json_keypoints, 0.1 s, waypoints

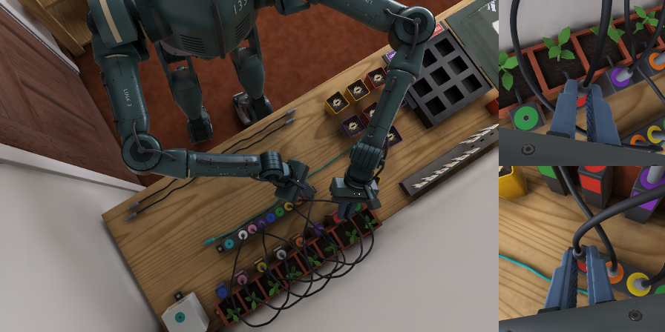R 564 113 85, 43 47 -77, 74 -67 0, 11. L 657 177 130, 60 -26 -76, -39 -92 1, 11. Base. Camera 563 -92 1040, -13 7 -99, 34 94 2
{"right": {"points": [511.5, 56.5, 177.2, 552.2, 123.8, 85.3, 575.0, 103.0, 85.3]}, "left": {"points": [584.7, 208.7, 221.2, 650.6, 162.9, 130.7, 662.5, 191.5, 130.2]}, "base": [0.0, 0.0, 0.000]}

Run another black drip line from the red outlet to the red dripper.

{"right": {"points": [511.7, 56.5, 176.7, 556.4, 120.1, 84.8, 571.2, 106.7, 84.8]}, "left": {"points": [584.8, 208.9, 221.3, 652.7, 168.0, 130.6, 660.5, 186.4, 130.4]}, "base": [0.3, 0.0, 0.000]}
